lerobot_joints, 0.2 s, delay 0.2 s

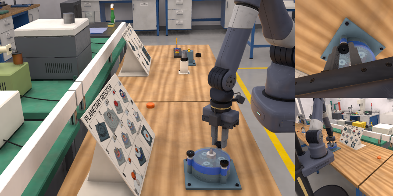R joints -37 44 111 1 25 167, 335 212 90, 0 0 -100, -76 65 1, 24. Torso joints 595. Base. Camera 526 1256 655, 4 -93 -36, -100 -3 -3
{"j1.pos": -37.3, "j2.pos": 44.3, "j3.pos": 110.9, "j4.pos": 0.9, "j5.pos": 24.7, "j6.pos": 166.8, "grip.pos": 22, "t1.pos": 594.6, "forward.pos": 0.0, "left.pos": 0.0, "turn_left.pos": 0.0}

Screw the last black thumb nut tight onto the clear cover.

{"j1.pos": -37.3, "j2.pos": 44.3, "j3.pos": 110.9, "j4.pos": 0.7, "j5.pos": 24.9, "j6.pos": 155.8, "grip.pos": 35, "t1.pos": 594.6, "forward.pos": 0.0, "left.pos": 0.0, "turn_left.pos": 0.0}
